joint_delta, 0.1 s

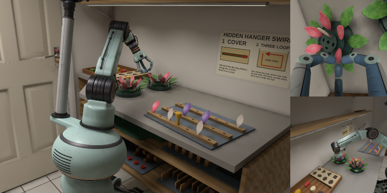R joints -30 34 65 -38 79 -70, 563 168 106, 19 -50 -84, -29 79 -54, 14, tips 0 -15 133, 13 8 132, -13 7 133. Torso joints 167. Base. Camera -830 -818 499, 77 55 -32, 59 -81 2

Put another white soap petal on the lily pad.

R516459557504479513511t500495500i504503500m496503500 B500500500
